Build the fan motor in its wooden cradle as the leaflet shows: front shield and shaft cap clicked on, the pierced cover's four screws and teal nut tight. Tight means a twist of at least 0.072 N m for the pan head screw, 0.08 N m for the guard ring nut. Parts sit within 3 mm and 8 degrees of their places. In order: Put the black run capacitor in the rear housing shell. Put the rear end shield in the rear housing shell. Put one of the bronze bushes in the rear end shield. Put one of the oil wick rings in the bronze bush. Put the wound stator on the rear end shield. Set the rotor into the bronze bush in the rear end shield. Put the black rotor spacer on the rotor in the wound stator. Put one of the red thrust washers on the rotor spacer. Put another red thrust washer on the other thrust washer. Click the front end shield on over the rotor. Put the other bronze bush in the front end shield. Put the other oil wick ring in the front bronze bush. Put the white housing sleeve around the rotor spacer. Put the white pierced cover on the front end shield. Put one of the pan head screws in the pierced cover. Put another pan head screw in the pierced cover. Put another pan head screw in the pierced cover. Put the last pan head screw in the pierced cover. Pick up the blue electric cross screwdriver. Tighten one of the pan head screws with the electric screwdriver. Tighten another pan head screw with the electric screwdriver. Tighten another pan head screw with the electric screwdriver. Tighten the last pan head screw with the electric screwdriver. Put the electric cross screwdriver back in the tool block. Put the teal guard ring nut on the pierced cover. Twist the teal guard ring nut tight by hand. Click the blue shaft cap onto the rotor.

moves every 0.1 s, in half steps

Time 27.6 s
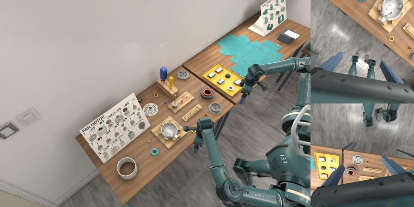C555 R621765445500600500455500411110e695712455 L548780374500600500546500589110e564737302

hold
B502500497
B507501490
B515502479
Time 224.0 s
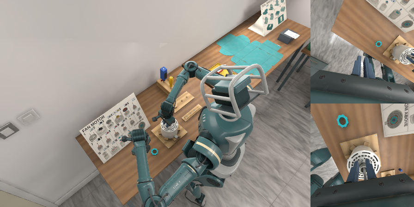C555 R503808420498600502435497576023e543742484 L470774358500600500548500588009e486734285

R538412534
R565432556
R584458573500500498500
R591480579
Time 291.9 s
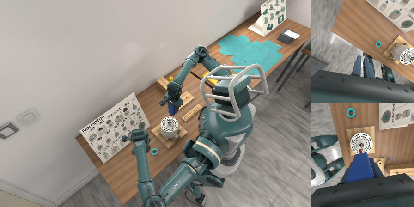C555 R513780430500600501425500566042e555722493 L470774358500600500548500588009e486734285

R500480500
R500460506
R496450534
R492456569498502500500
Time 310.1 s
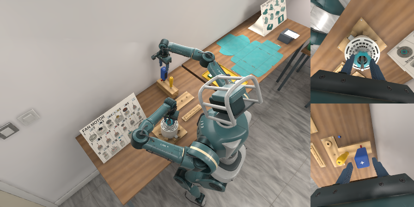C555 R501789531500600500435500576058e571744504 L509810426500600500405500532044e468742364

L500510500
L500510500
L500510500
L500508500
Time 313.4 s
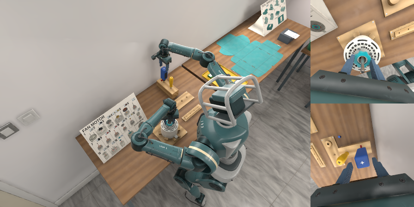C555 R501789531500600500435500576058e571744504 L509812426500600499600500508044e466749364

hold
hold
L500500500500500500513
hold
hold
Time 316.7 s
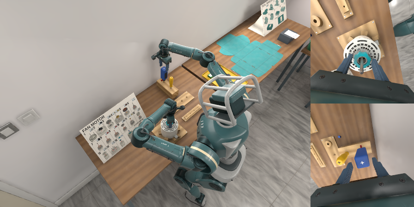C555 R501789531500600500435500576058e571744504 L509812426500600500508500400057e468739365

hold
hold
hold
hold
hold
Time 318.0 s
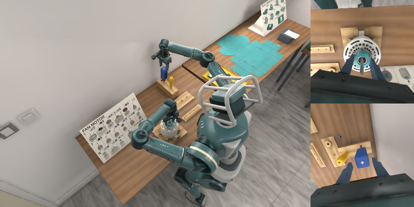C555 R501789531500600500435500576058e571744504 L509812426500600500406500467045e467743365

L500502502500618500500e498504498
L500502502500618500500
L500502502500616500500
L500502502500616500500
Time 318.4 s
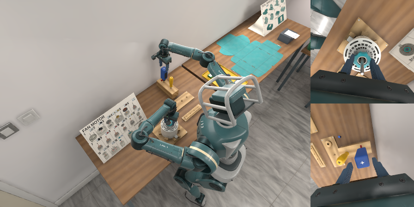C555 R501789531500600500435500576058e571744504 L509812426500600500413500549045e467745364

L500502502500618500500
L500502502500618500500
L500502502500618500500
L502502502500618500500e500502502
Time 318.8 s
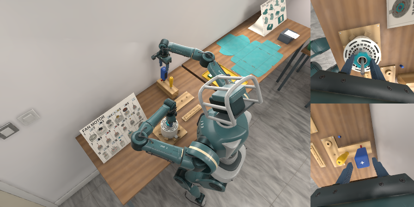C555 R501789531500600500435500576058e571744504 L509812426500600500470500595045e467747364

L502502502500618500500
L502502502500618498500
L502502502500618498500
L502502502500616500500
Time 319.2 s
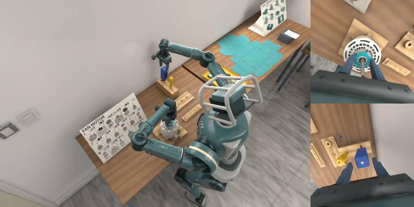C555 R501789531500600500435500576058e571744504 L509813426501600499561500579045e466748364

L502502500500618500500
L502502500500614498500
L502502500500592500500e500498500
L502502500500566500500
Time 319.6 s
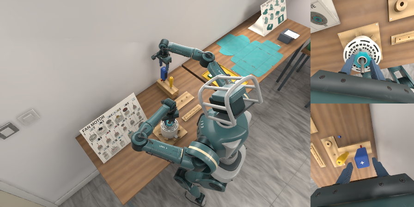C555 R501789531500600500435500576058e571744504 L509813426500600499598500518045e466750365

L502502500500534500500
L502502500500512500500
hold
hold
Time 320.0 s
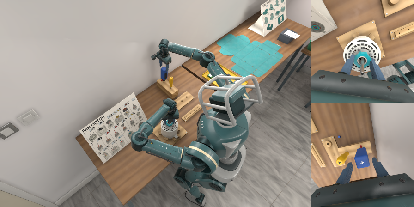C555 R501789531500600500435500576058e571744504 L509813426500600499600500508045e466749365

L502502500500498498513
hold
L500500500500500500500
hold
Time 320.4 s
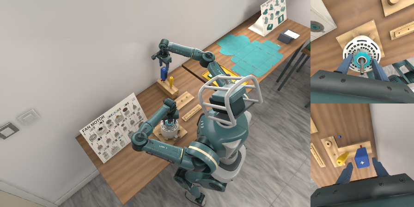C555 R501789531500600500435500576058e571744504 L509813426501600499600499508058e466750365

L500500500500496500500
L500500500500472500500
L500500500500444500500
L500500500500416500500
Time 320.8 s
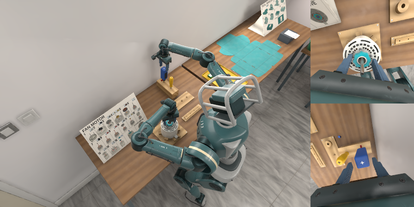C555 R501789531500600500435500576058e571744504 L509813426501600499594500535058e466750365

L500500500500394500500
L500500500500384500500
L498500500500382500500e500492498
L498500500500382500500
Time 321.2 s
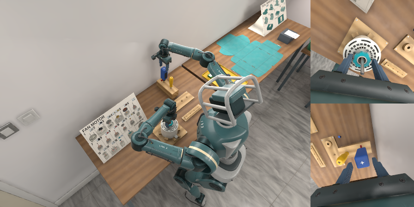C555 R501789531500600500435500576058e571744504 L509813426501600500547500588058e466749364

L500500500500384500500
L500500500500384500500e502486500
L500500500500384500500
L500500500500384500500
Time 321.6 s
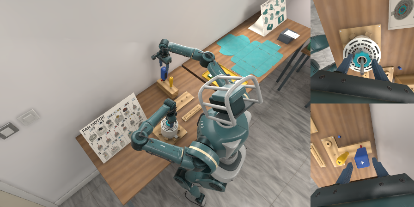C555 R501789531500600500435500576058e571744504 L509813426501600500455500589058e467746364

L500500498500382500500
L500500500500382500500
L500500500500382500500
L500500500500382500500e502484500
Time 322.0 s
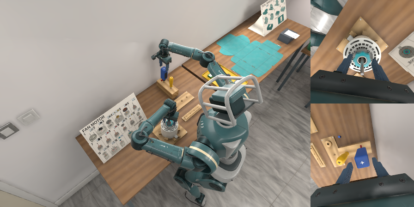C555 R501789531500600500435500576058e571744504 L509813426500600500403500524058e467745364

L500500500500382500500
L500500500500384500500
L500500500500384500500
L502500500500384500500
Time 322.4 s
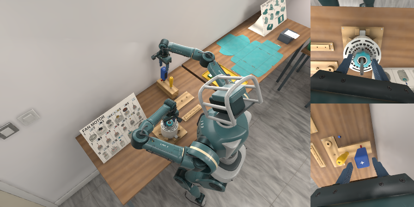C555 R501789531500600500435500576058e571744504 L509813426500600500418500443058e467743365

L502500500500382500500
L500500500500382500500e504482502
L500498500500386500500
L500498500500408500500
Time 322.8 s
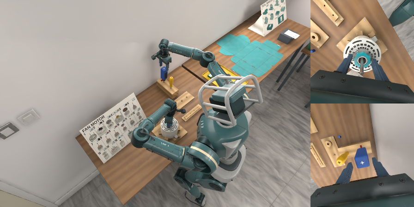C555 R501789531500600500435500576058e571744504 L509813426500600500486500401058e468740365

L500500500500436500500
L500502500498466500500
L500500500498488500484
hold
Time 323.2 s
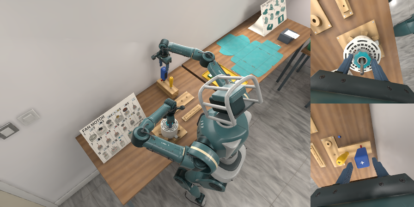C555 R501789531500600500435500576058e571744504 L509813426500600499508499400051e469739366

L500500500
hold
hold
hold
L500500500500528500500
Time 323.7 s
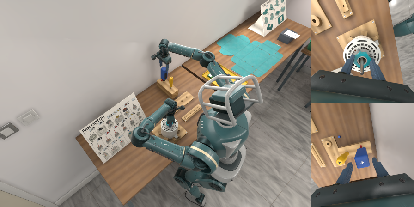C555 R501789531500600500435500576058e571744504 L509813426500600499508499400045e469739366

L500500500500558500500
L500502500500586500500
L500502500500604500500
L500502500500614500500
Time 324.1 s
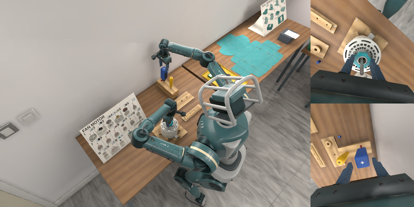C555 R501789531500600500435500576058e571744504 L509813426499600499444499417045e468741365

L500502500500618500500
L500502502500618500500e498506498
L500502502500618498500
L500502502500618498500
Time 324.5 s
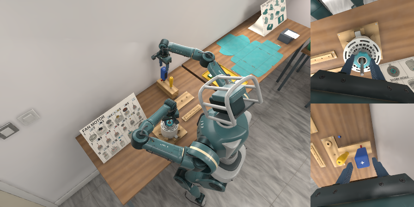C555 R501789531500600500435500576058e571744504 L509813426500600500401500489045e467743365

L500502502500616500500
L500502502500616500500
L500502502500618498500
L500502502500618498500e498508498
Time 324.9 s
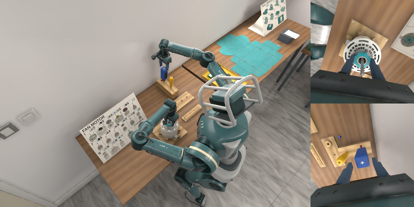C555 R501789531500600500435500576058e571744504 L509813426500600500426500567045e467746364

L500502502500618498500
L502502502500616500500
L502502502500616498500
L502502502500618498500
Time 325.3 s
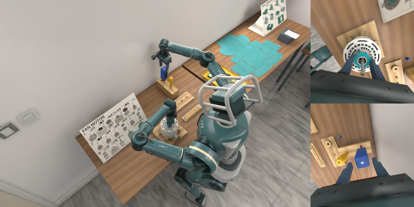C555 R501789531500600500435500576058e571744504 L509813426500600500491500600045e467748364

L502502502500620498500e500506502
L502502502500618500500
L502502502500618500500
L502502500500616500500
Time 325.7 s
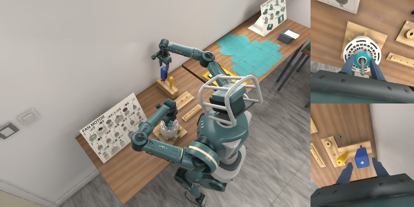C555 R501789531500600500435500576058e571744504 L509813426500600500577500564045e466749364

L502502500500612498500
L502502500500590500500
L502502500500566500500
L502502500500536500500
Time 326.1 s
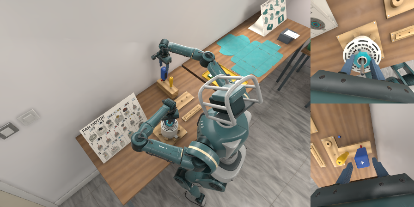C555 R501789531500600500435500576058e571744504 L509813426500600500600500510045e466751364

hold
hold
L502502500498500500513
hold
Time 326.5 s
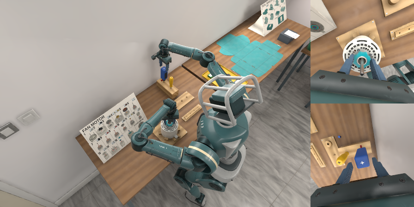C555 R501789531500600500435500576058e571744504 L509813426500600499600500507052e466751365

L500500500500498500500
hold
L498500500500494500500
L500500500500474500500e500490498
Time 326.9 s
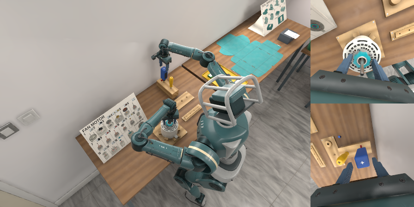C555 R501789531500600500435500576058e571744504 L509813426500600499599500511058e466751365

L500500500500446500500
L500498500500414500500
L500500500500394500500
L500500500500386500500
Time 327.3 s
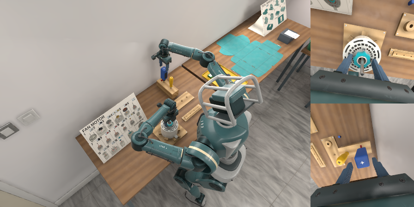C555 R501789531500600500435500576058e571744504 L509813426501600499572500569058e466749365

L500500500500382500500
L498500500500382500500e500488496
L498500500500382500500
L500500500500384500500
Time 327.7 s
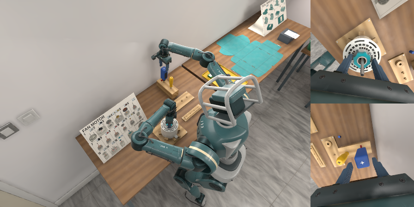C555 R501789531500600500435500576058e571744504 L509813426501600500496500600058e467748364

L500500500500382500500
L500500500500382502500
L500500500500382502500
L500500500500384500500e502490502
